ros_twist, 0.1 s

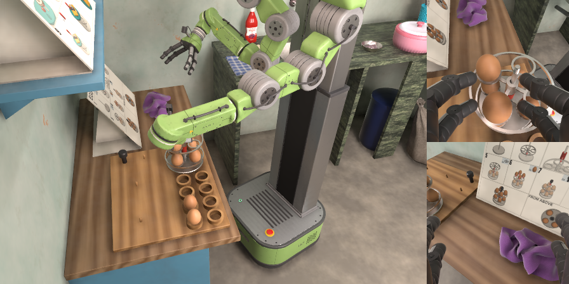R 360 -347 231, 81 21 -55, 25 -97 0, 126, tips 18 -74 147, 18 74 147, -18 74 147, -18 -74 147. L 562 16 173, -39 -66 -64, -86 51 0, 47, tips 18 32 146, 18 -32 146, -18 -32 146, -18 32 147. Base. Camera 930 852 884, -41 -65 -63, -84 54 -1

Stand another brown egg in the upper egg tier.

right_twist: {linear: {x: 0.000, y: 0.000, z: 0.000}, angular: {x: 0.00, y: 0.00, z: 0.00}}
right_gripper: {position: 0.126}
right_thumb: {thumb_x: 0.000, thumb_y: 0.000, thumb_z: 0.000}
right_index: {index_x: 0.000, index_y: 0.000, index_z: 0.000}
right_middle: {middle_x: 0.000, middle_y: 0.000, middle_z: 0.000}
right_ring: {ring_x: 0.000, ring_y: 0.000, ring_z: 0.000}
left_twist: {linear: {x: 0.044, y: 0.143, z: 0.018}, angular: {x: 0.05, y: 0.01, z: 0.45}}
left_gripper: {position: 0.049}
left_thumb: {thumb_x: 0.000, thumb_y: 0.000, thumb_z: 0.000}
left_index: {index_x: 0.000, index_y: 0.000, index_z: 0.000}
left_middle: {middle_x: 0.000, middle_y: 0.000, middle_z: 0.000}
left_ring: {ring_x: 0.000, ring_y: 0.000, ring_z: 0.000}
cmd_vel: {linear: {x: 0.000, y: 0.000}, angular: {z: 0.00}}
